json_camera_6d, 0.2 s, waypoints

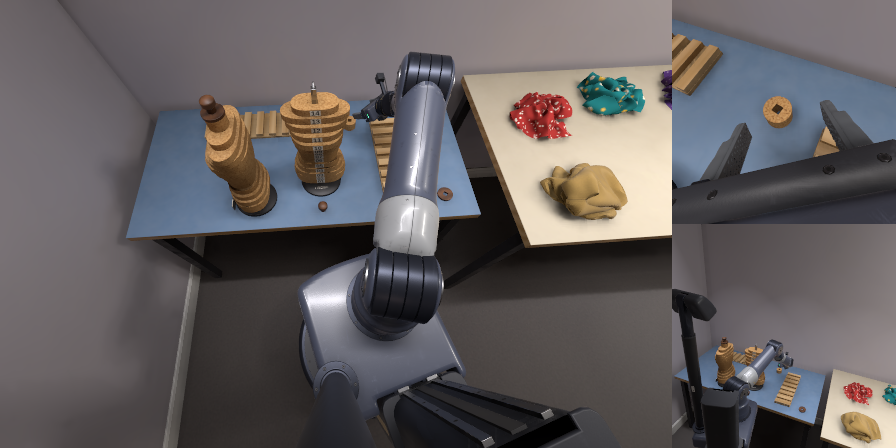R 105 -428 1019, -42 -28 86, 74 -65 15, 78. Base. Camera 876, 0 -42 -91
{"arm": {"position": [0.105, -0.428, 1.019], "rotation": [-0.518, -0.707, -0.482, 0.744, -0.650, 0.153], "gripper": 0.078}, "base": [0.000, 0.000, 0.000]}

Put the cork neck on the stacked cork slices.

{"arm": {"position": [0.080, -0.427, 1.059], "rotation": [-0.442, -0.776, -0.449, 0.795, -0.571, 0.205], "gripper": 0.078}, "base": [0.000, 0.000, 0.000]}
